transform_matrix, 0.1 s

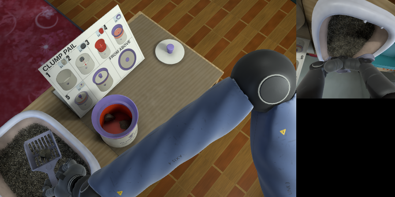R 739 115 221, 56 26 -79, -40 92 3, 0, tips 0 -3 165, 15 -27 117, -15 32 178. Base. Camera 444 -28 1173, 30 -26 -92, -65 -76 0
matrix: -0.730 -0.396 0.556 0.739 -0.296 0.918 0.265 0.115 -0.616 0.029 -0.788 0.221; gripper: 0.000; thumb: 0.000 -0.003 0.165; index: 0.015 -0.027 0.117; middle: -0.015 0.032 0.178
base: 0.000 0.000 0.000

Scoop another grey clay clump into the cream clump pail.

matrix: -0.775 -0.231 0.588 0.713 -0.168 0.973 0.160 0.086 -0.609 0.025 -0.792 0.234; thumb: 0.000 0.003 0.162; middle: -0.015 0.014 0.173
